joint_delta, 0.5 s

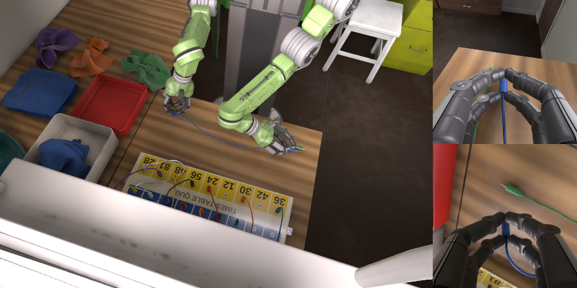R joints -10 -42 46 100 125 119 31, 361 -214 84, 17 -22 -96, -40 87 -27, 0, tips 18 -6 146, 18 7 147, -18 11 147, -18 -7 147. L joints -32 -15 49 42 74 147 -21, 368 217 48, -8 86 -51, 99 12 4, 0, tips 18 6 147, 18 -7 147, -18 -12 147, -18 7 147. Torso joints 748. Base. Camera 911 99 942, -46 -13 -88, -30 95 2

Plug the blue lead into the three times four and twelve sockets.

R496501499499499500504500t500503499i500495498m500492497r500507497 L513451558548498534494500t500495498i500507497m500507497r500493497 B500500500
